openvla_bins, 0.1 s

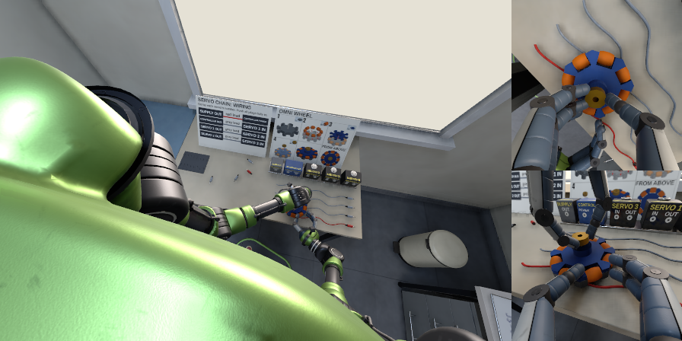R 240 229 980, -7 -71 70, 99 -12 -1, 34, tips 0 -26 145, 12 25 147, -12 25 146. L 209 166 984, -2 44 90, 77 -56 29, 19, tips 0 19 145, 12 -18 146, -12 -17 146. Base. Camera 1017, 0 -44 -90

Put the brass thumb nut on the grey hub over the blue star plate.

128 128 128 128 128 128 67 128 128 128 128 128 128 128 128 128 128 128 127 128 125 122 9 128 133 130 128 125 130 128 125 130 128 128 128
